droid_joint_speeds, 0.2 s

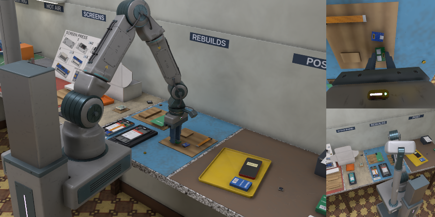R joints 5 34 -20 125 27 25 48, 436 -156 24, 0 -1 -100, -100 8 0, 26. Torso joints 506. Base. Camera -773 -832 771, 78 48 -40, 54 -84 3

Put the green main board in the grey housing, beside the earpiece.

[-0.17, -0.20, -0.17, 0.02, -0.13, 0.19, 0.14, 0.80, 0.000, 0.000, 0.000, 0.00]
